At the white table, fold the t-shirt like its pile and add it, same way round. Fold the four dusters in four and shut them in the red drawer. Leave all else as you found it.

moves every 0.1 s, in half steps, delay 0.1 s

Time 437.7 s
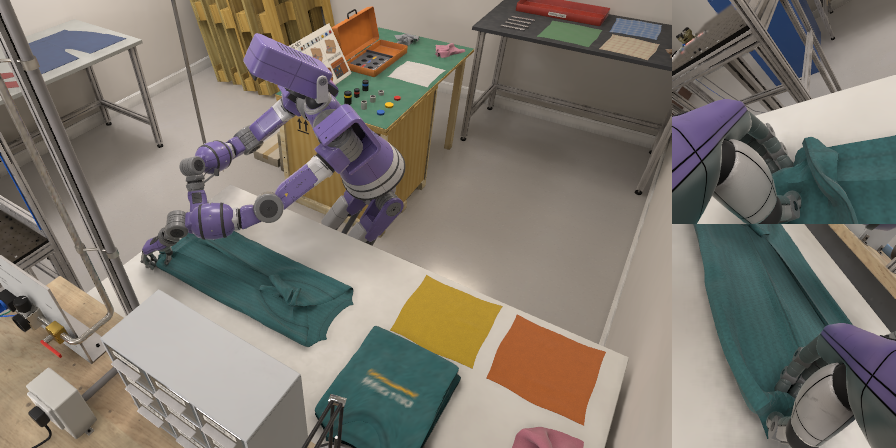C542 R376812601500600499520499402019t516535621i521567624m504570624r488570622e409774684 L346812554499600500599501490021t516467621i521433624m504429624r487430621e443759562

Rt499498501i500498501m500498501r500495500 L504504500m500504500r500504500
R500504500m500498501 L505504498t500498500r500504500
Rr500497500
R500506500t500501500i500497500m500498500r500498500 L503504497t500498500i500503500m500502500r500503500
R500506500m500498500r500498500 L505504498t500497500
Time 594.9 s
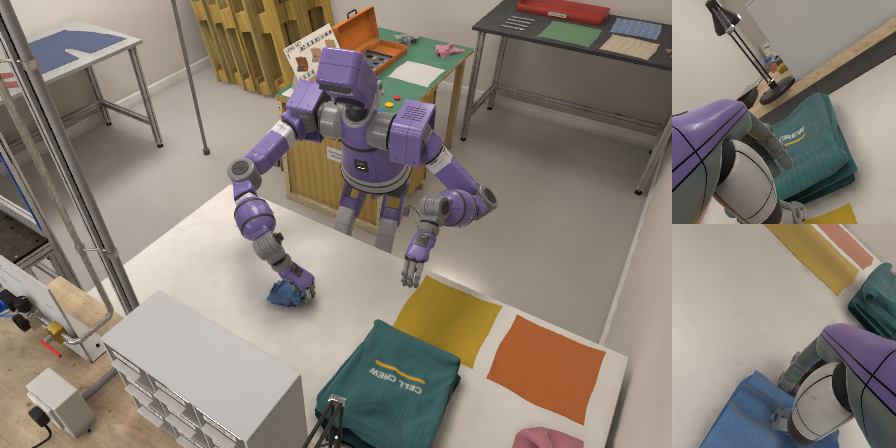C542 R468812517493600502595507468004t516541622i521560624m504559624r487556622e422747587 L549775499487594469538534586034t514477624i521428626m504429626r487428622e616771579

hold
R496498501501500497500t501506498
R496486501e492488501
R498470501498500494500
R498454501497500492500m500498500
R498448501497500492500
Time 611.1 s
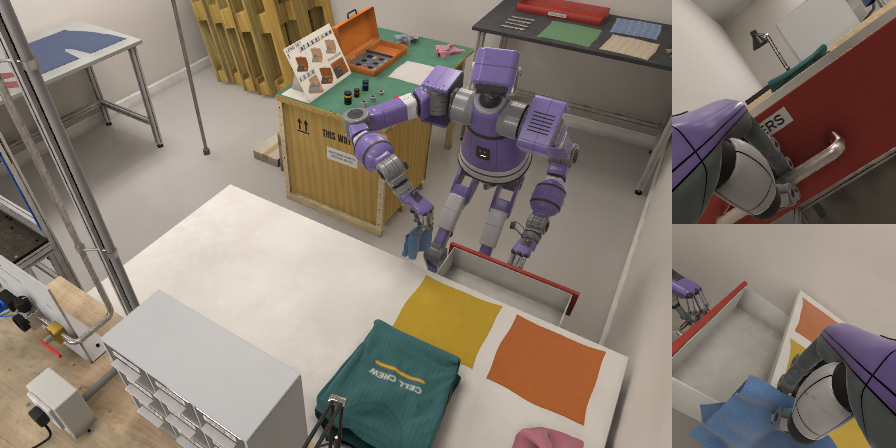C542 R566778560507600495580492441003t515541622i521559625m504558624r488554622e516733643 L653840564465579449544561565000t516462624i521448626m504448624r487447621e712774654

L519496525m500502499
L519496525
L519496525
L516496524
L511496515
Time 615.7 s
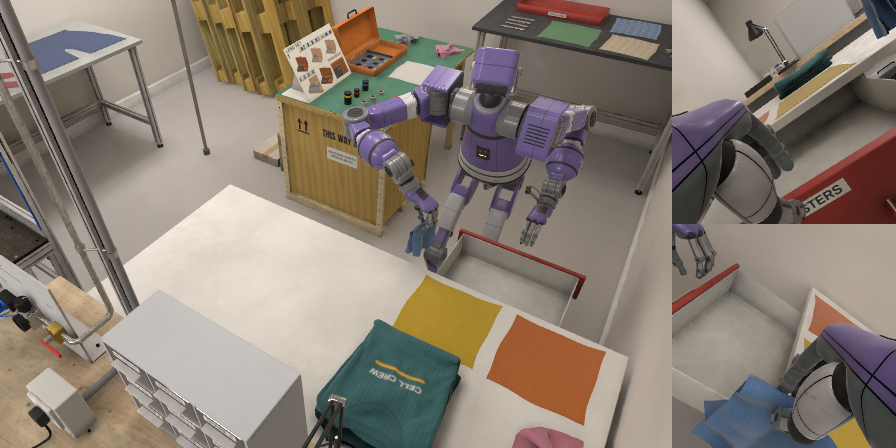C542 R571780566502600499581498442003t515540622i521559625m504557624r488554622e515732644 L662814574472587459549549572030t515476625i521431626m504430625r487430621e724747664

R521508525504500505500r500499500 L452482413
R521508525504498507500 L452484419502500499500m500499500r500499500
R519508525504498507500 L451482423503500497500
R519508525504498505500 L452482425505500496500t500501500i500499500r500499500
R519508525506498504500e499492498 L450482426505500496500m500499500
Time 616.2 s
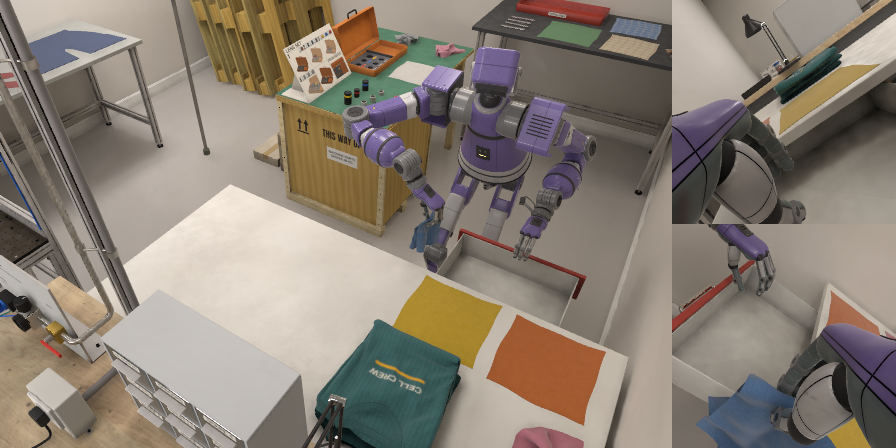C542 R575782572496600502582504442003t515540622i521558625m504557624r488553622e515732644 L651810554473588461549547573032t515477625i521430626m504430625r487429622e724766650

R518508523506498504500e501490496 L454482431507500496500r500499500
R518506523504498505500 L454480431507500496500e479556391
R518508522504500505500 L452476432508500493500t500501500i500499500m500499500r500499500
R517508520504500505500 L450470432511500490500
R514504516503498503500 L452464438516500491500t500501500m500499500r500499500
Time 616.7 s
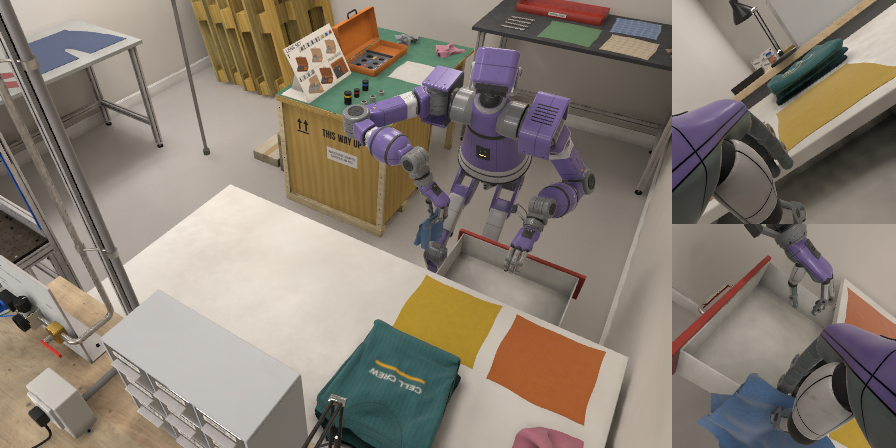C542 R580784579491599506582511443003t515540622i521558625m504557624r488553622e515731644 L636803534479593469552538577034t515478625i521428626m504428626r487428622e715786614

R511504515503498503500 L455462446516500491500
R511504513 L460464454512500492500
R508504510501500502500 L470472468508500493500
R504502507501500502500 L481482481505500496500
hold
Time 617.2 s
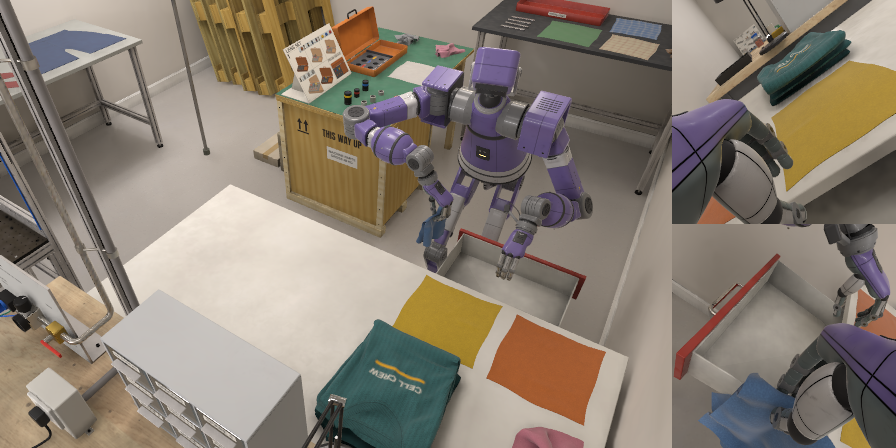C542 R583785582489599508582513444003t515540622i521558625m504557624r488553622e515731643 L627796524485596478554526580035t515478625i521428626m504428626r487427622e706788592

R502500499
hold
hold
hold
B501501500
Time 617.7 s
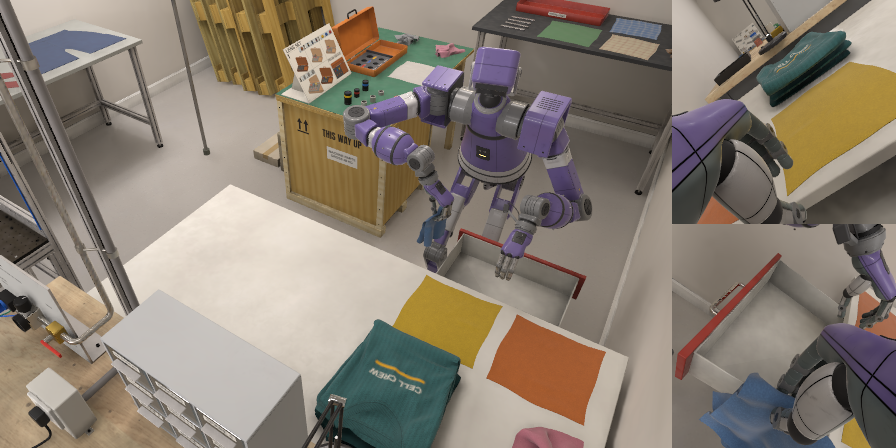C542 R583785582489599508582514444003t515540622i521558625m504557624r488553622e515731643 L627795524485597478554526580035t515478625i521428626m504428626r487427622e704788590

B503505500
B506511500
B509518500
B512524501
B514529501
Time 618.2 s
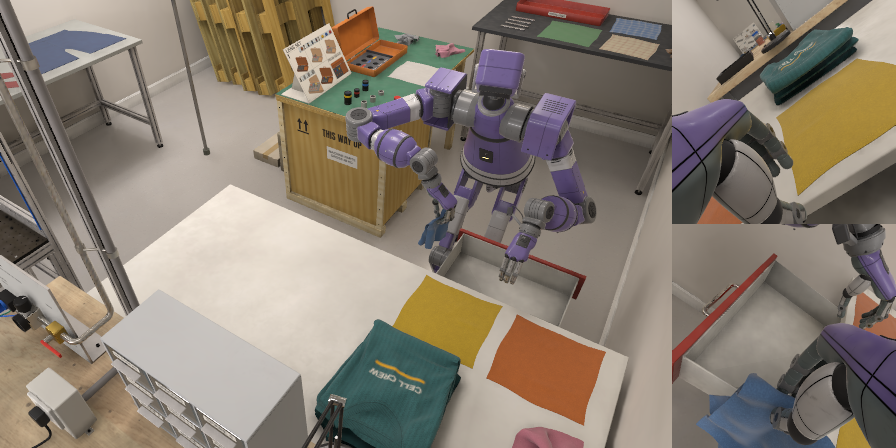C542 R586785577489599508582514444003t515540622i521558625m504557624r488553622e518731638 L630795518485596478554526580035t515478625i521428626m504428626r487427622e706788585

B516532500
B517533500
B518534501
B517534501
B516532500
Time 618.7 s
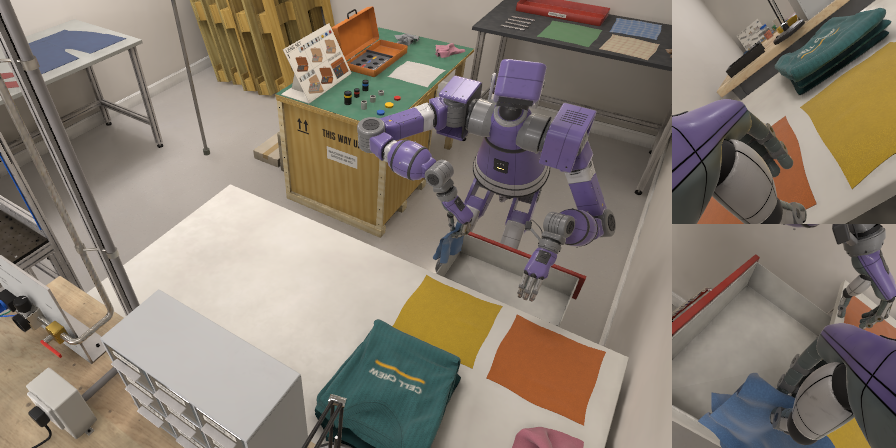C542 R596785559489599508582514445003t515540622i521558625m504557624r488553622e527731621 L640795501485597478554526580035t515478625i521428626m504428626r487427622e716788569

B514528500
B513524500
B510518500
B506512500
hold
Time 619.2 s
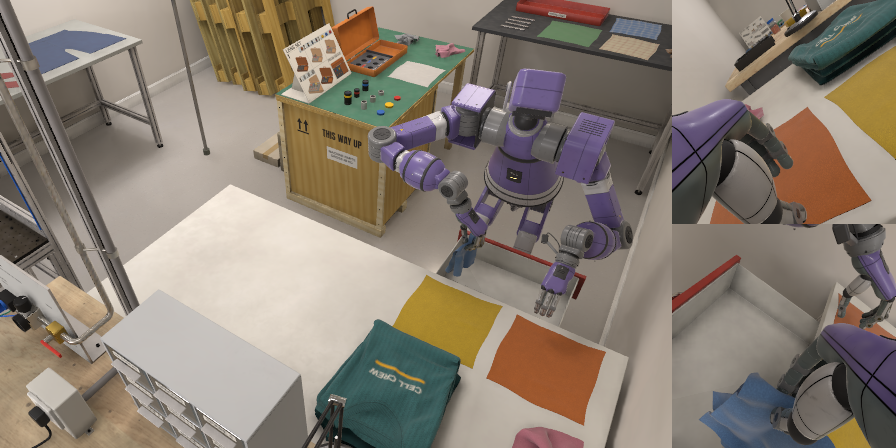C542 R603785546489599508582514445003t515540622i521558625m504557624r488553622e535731607 L647796487485597478553526580035t515478625i521428626m504428626r487427622e724788555

hold
hold
hold
hold
hold
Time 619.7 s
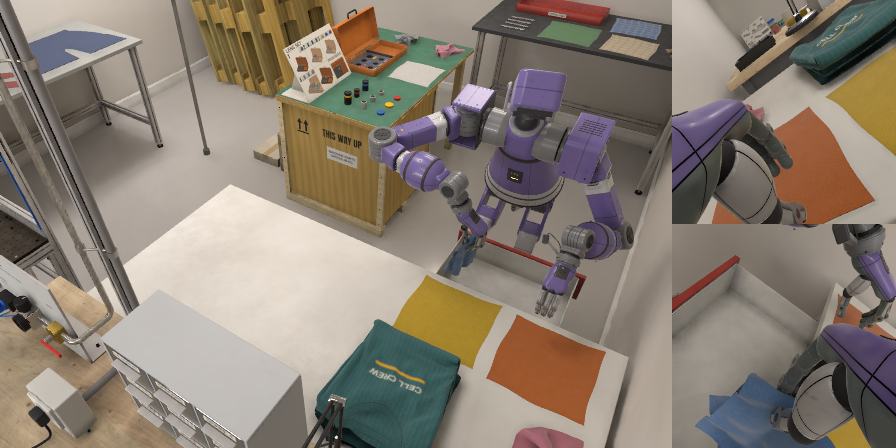C542 R603785546489599508582514445003t515540622i521558625m504557624r488553622e536731606 L647795487485597478553526580035t515478625i521428626m504428626r487427622e725788554

hold
hold
E495502
E480508
E463515
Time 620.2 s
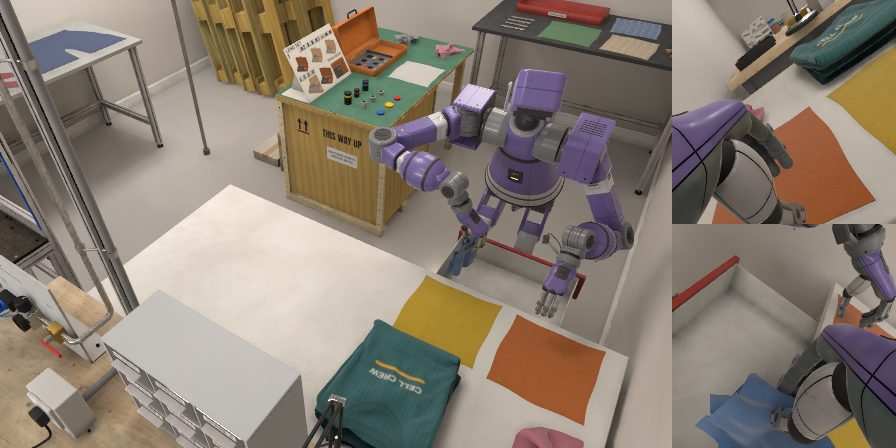C542 R603785546489599508582514445003t515540622i521558625m504557624r488553622e536731606 L647795487485597478553526580035t515478625i521428626m504428626r487427622e725788554

E457517
E469512
hold
hold
hold
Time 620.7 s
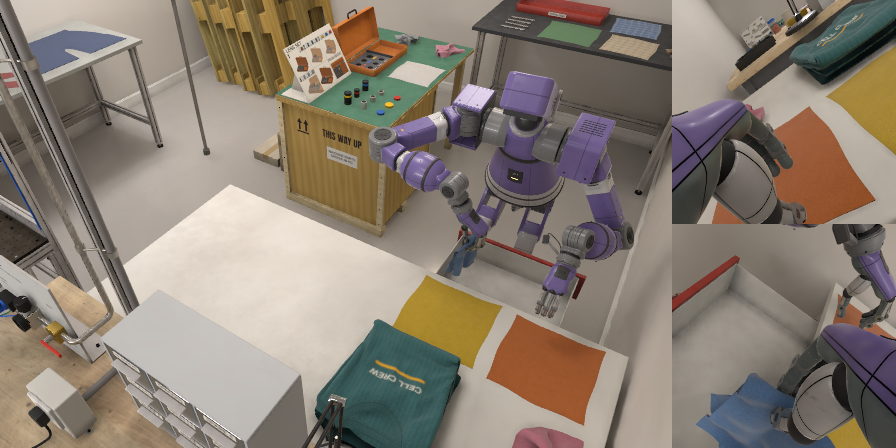C542 R603785546489599508582514445003t515540622i521558625m504557624r488553622e536731606 L647795487485597478553526580035t515478625i521428626m504428626r487427622e725788554

hold
hold
hold
hold
hold
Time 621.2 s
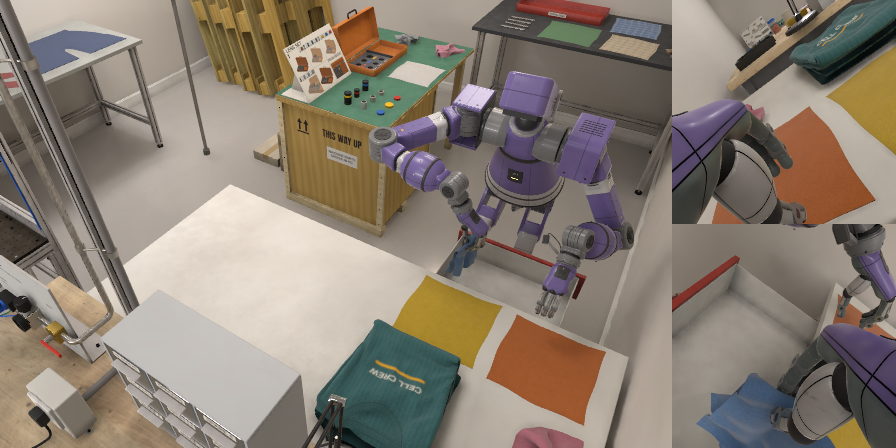C542 R603785546489599508582514445003t515540622i521558625m504557624r488553622e536731606 L647795487485597478553526580035t515478625i521428626m504428626r487427622e725788554

hold
R500508500501500502500
R500518500503500505500
R500528500504500507500
R502536499506500508500
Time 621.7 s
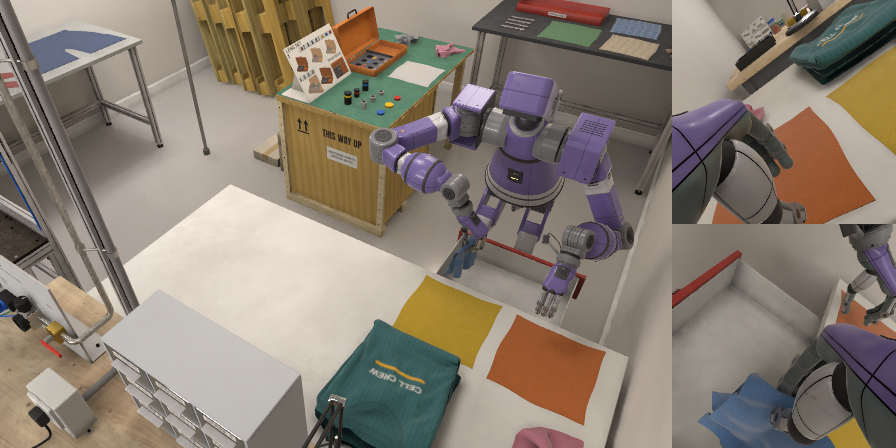C542 R603788546486599509582516445003t515540622i521558625m504557624r488553622e536731605 L647795487485597478553526580035t515478625i521428626m504428626r487427622e725788554

R502544499507500510500
R502546499507500512500
R502548499507500512500
R502546499507500512500
R502548499509500513500
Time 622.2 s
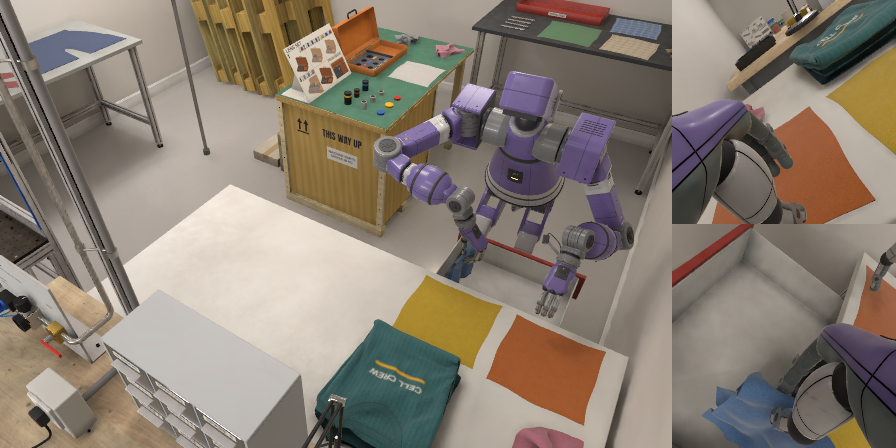C542 R603800546477596516579528446003t515540622i521558625m504557624r488553622e539736599 L647795487485597478553526580035t515478625i521428626m504428626r487427622e725788554

R504548498509500513500e519512467
R504548498509500513500
R503548496508500514500
R504546495508500514500
R505546497508500514500
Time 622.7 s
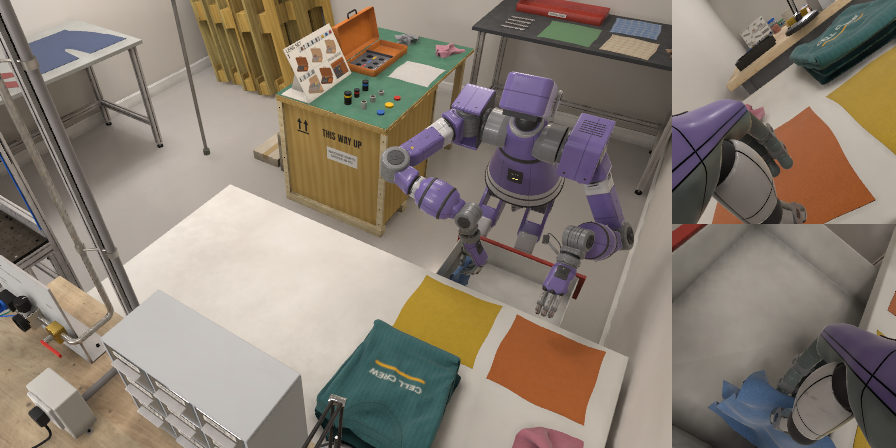C542 R603813546465591524575542449003t515540622i521558625m504557624r488553622e545740591 L647795487485597478553526580035t515478625i521428626m504428626r487427622e725788553

R510544493506500511500
R517544489506498506500
R521540484503498505500
R525534480503500505500
R529530478
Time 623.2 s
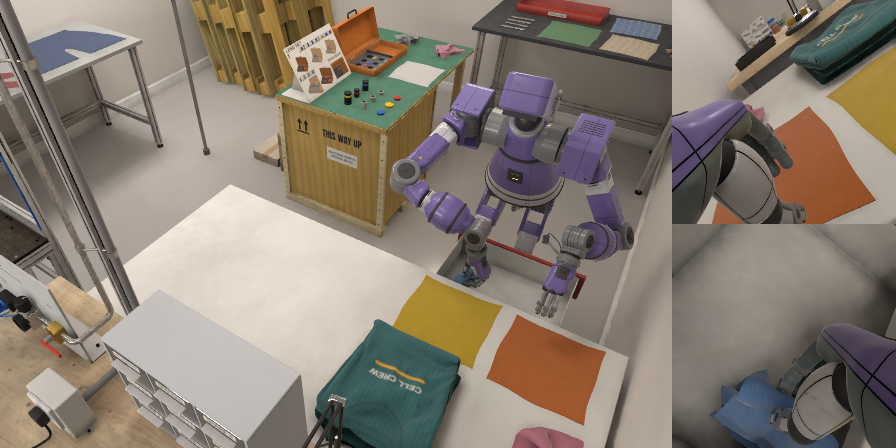C542 R607824543458586528572551452003t515540622i521558625m504557624r488553622e552746583 L647795487486597478553526580035t515478625i521428626m504428626r487427622e725788553

R532528476502500504500e540514469
R532530479e539514472
R527532479
R525536480
R524534481
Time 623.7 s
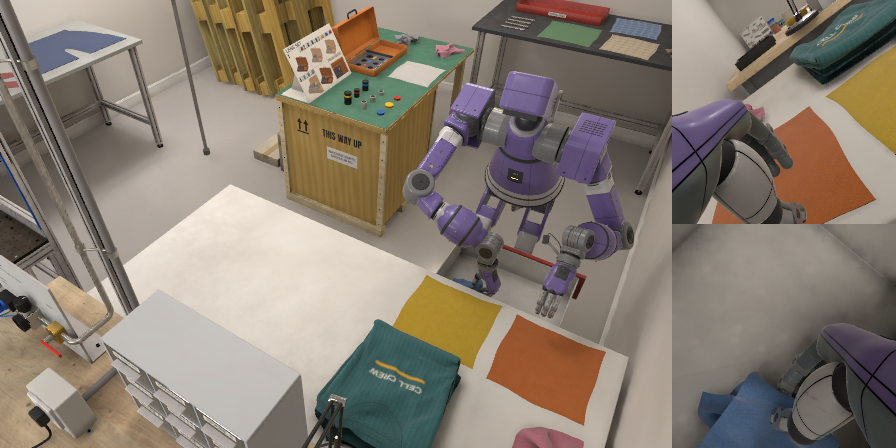C542 R616833536456585530570553453003t515540622i521558625m504557624r488553622e565753574 L647795487486597478554526580035t515478625i521428626m504428626r487427622e725788554

R523534483
R517532486
R512526489
R510518493
R504508495
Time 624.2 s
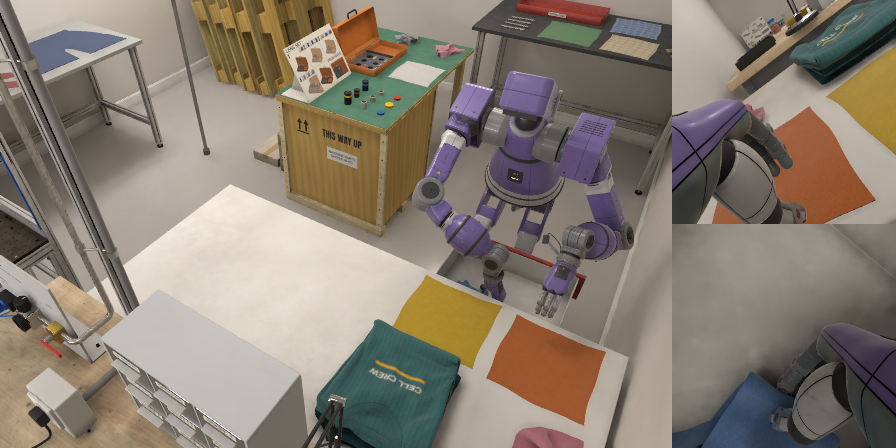C542 R620841533456585530570553453003t515540622i521558625m504557624r488553622e571757573 L647795487485597478553526580035t515478625i521428626m504428626r487427622e725788554

hold
hold
R500500500
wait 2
Rt501506498i500495498m500499500r500502500
Rt500497501i500501500m500504501r500508500
Rt500489501i500507500m500508501r500511500
Rt500487502i500508501m500509501r500511500
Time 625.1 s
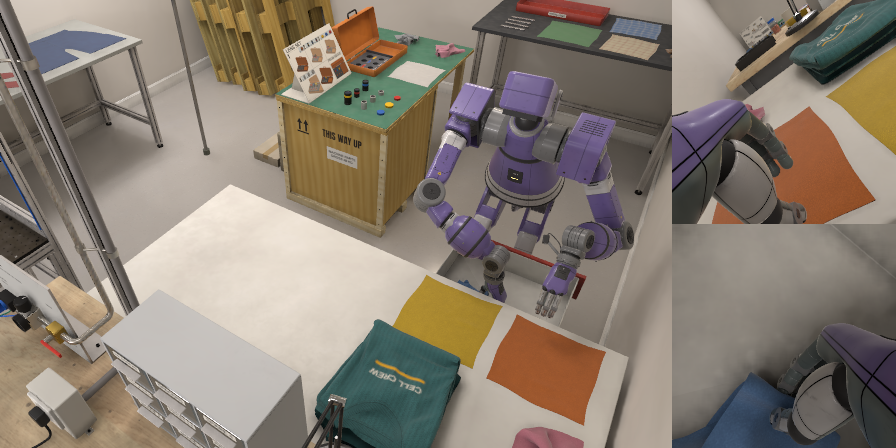C542 R620841532456585530570553453004t515539623i521558625m504558625r488556622e572758572 L647795487485597478553526580035t515478625i521428626m504428626r487427622e725788554

Rt500489501i500507500
Rt500495500
Rt500499500
Rr500501500
R509498495t500499500i500501500r500501500
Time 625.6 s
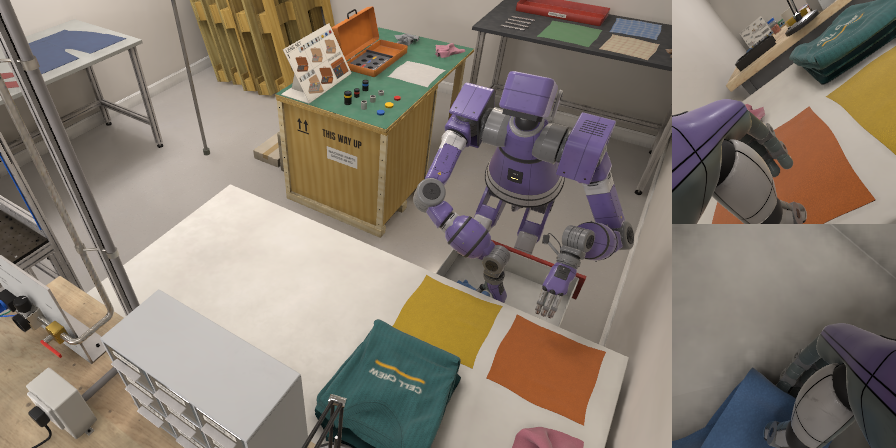C542 R620841532456585530570553453026t515527624i521567625m504567626r487567622e572758572 L647795487485597478553526580035t515478625i521428626m504428626r487427622e725788554

R520494487498500496500m500501499r500502500
R529482482494500494500t500497500i500502500m500503499r500503500
R529466482492500489500t500498500m500502500r500502500
R521446489489500483500t500497500i500503500m500503500r500503500e474476503
R511428494487502480500
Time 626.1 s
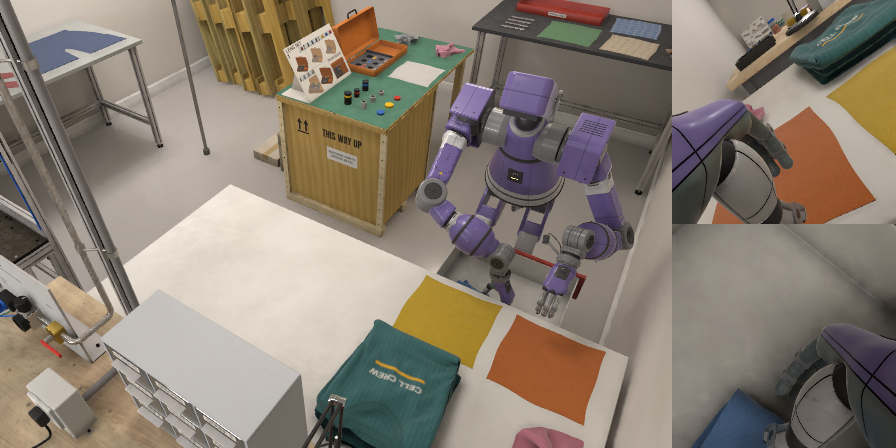C542 R627834528463590524574544450031t515524624i521570625m504570625r487570622e571755571 L647795487485596478553526580035t515478625i521428626m504428626r487427622e725788554

R501422502485510481500t500498500i500502500m500502500
R490420507485520481500r500501500
R480424513485524481500t500499500i500501500m500501500
R472428520485526481500
R467436522486528482500
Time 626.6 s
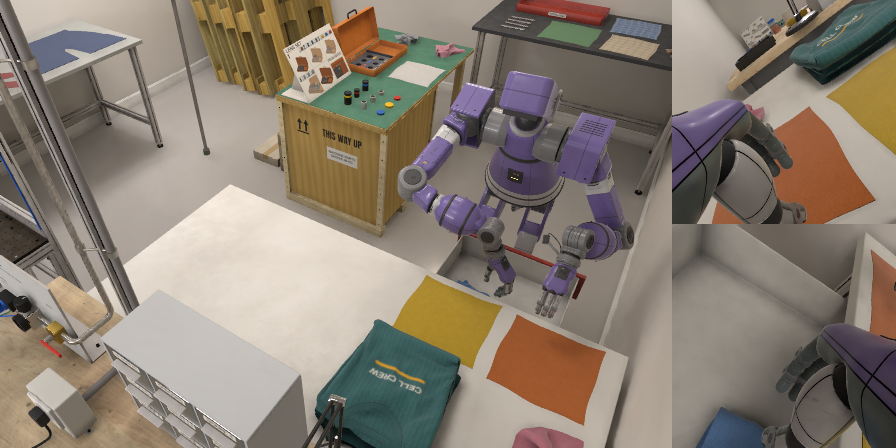C542 R625815530481597515572524435035t515522624i521572625m504572625r487572622e558750579 L647795487485596478554526580035t515478625i521428626m504428626r487427622e725788554

R464446522488528486500e447484558
R459454522490530490500e454484554
R454458520493532495500
R446462522494534497500
R440462519492534498500
